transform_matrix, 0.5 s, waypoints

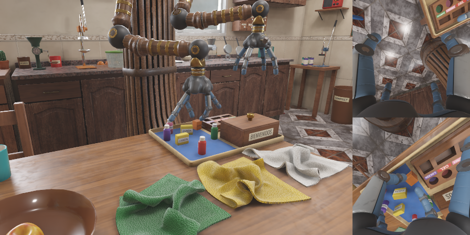R 515 -289 69, 0 0 -100, 99 -12 0, 38, tips 0 -30 178, 146 0 158, 0 28 178, -146 0 158. L 581 93 243, 0 0 -100, 0 -100 0, 195, tips 0 110 179, 110 0 179, 0 -110 179, -110 0 179. Base. Camera 1151 -1104 389, -65 70 -30, 73 68 0
right matrix: 0.118 0.993 0.000 0.515 0.993 -0.118 0.003 -0.289 0.003 0.000 -1.000 0.069; gripper: 0.038; thumb: 0.000 -0.030 0.178; index: 0.146 0.000 0.158; middle: 0.000 0.028 0.178; ring: -0.146 0.000 0.158
left matrix: 1.000 0.000 -0.002 0.581 0.000 -1.000 0.002 0.093 -0.002 -0.002 -1.000 0.243; gripper: 0.195; thumb: 0.000 0.110 0.179; index: 0.110 0.000 0.179; middle: 0.000 -0.110 0.179; ring: -0.110 0.000 0.179
base: 0.000 0.000 0.000

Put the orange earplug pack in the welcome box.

right matrix: 0.118 0.993 0.005 0.515 0.993 -0.118 -0.007 -0.289 -0.006 0.006 -1.000 0.046; gripper: 0.042; thumb: 0.000 -0.031 0.179; middle: 0.000 0.030 0.179
left matrix: 1.000 0.000 0.000 0.581 0.000 -1.000 0.002 0.093 0.000 -0.002 -1.000 0.243
